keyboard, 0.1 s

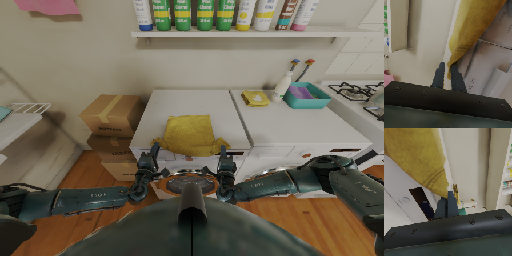R 145 492 356, 11 4 99, 1 -100 4, 2. L -163 480 359, 11 4 99, 1 100 -5, 15. Base. Head 0 45. Camera 1357, 0 71 71, 100 0 0

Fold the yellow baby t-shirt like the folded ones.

R> x2 L> d1 r10 w1 k2
